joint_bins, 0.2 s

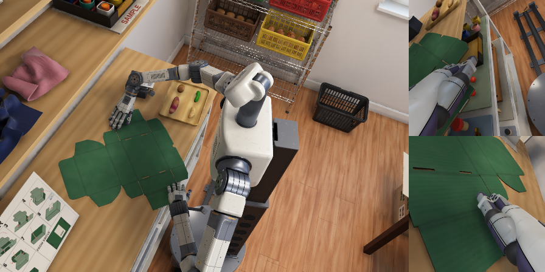R joints 40 51 -54 63 108 -59 -82, 553 -354 831, 2 4 -100, 35 93 5, 31, tips 55 104 74, 27 145 94, 3 155 99, -18 145 97, -39 121 88. L joints 15 58 -72 131 42 -40 -18, 220 98 835, 0 -4 -100, -9 100 -4, 28, tips 56 -104 74, 26 -141 101, 5 -153 102, -17 -145 98, -40 -123 85. Torso joints 795. Base. Camera 275 860 2366, -7 -61 -79, -98 -9 15

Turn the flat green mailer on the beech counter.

116 139 129 153 128 138 134 73 128 128 128 128 127 130 128 127 129 128 128 128 128 128 128 134 156 122 125 160 154 97 75 128 128 128 128 128 128 128 128 128 128 128 128 128 128 128 128 128 128 128
